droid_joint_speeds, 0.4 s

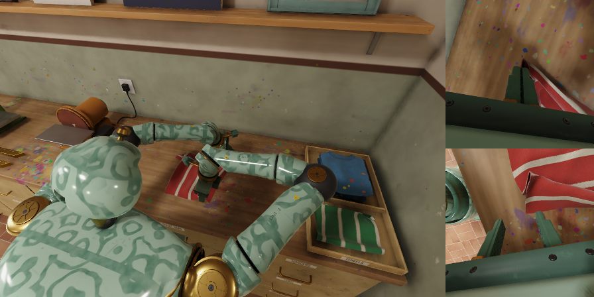R joints 128 39 -104 129 -100 81 -26, 401 -93 90, 6 19 -98, 100 1 6, 50. L joints 113 -5 -108 59 105 -54 0, 670 -122 61, 46 -36 -81, -89 -20 -41, 2. Torso joints 219. Base. Camera -9 -299 738, 70 23 -68, 30 -95 -1

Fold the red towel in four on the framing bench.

[-0.13, -0.08, -0.10, -0.13, -0.12, -0.05, 0.08, 0.62, 0.00, 0.00, 0.00, 0.00, 0.00, 0.00, 0.00, 1.00, 0.000, 0.000, 0.000, 0.000]
